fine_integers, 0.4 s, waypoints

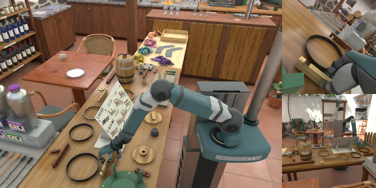R 5 -602 39, 7 -2 -100, -22 -97 0, 7, tips 15 36 124, 21 57 126, 4 58 125. Base. Camera 758 -397 1049, -82 -1 -57, -1 100 0
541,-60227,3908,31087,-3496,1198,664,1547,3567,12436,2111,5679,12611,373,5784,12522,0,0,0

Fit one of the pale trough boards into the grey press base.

969,-60028,10360,31161,-3372,1130,0,1743,5563,11624,1989,4082,12009,396,5089,12224,-4,0,5
